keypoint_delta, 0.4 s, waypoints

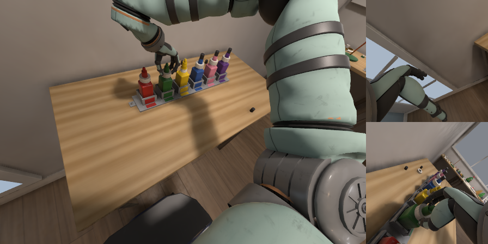R -13 288 402, 0 100 0, 84 0 54, 27, tips 7 21 103, 20 60 105, 4 61 105. L -486 121 -45, 0 100 0, 77 0 -64, 81, tips 13 10 103, 18 -89 104, 3 -90 105. Base. Camera 405, 14 83 54, 99 -17 0

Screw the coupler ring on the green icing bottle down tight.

R501500498511501512490501489t515529489i497482494m500489496 L500500500 B500500500
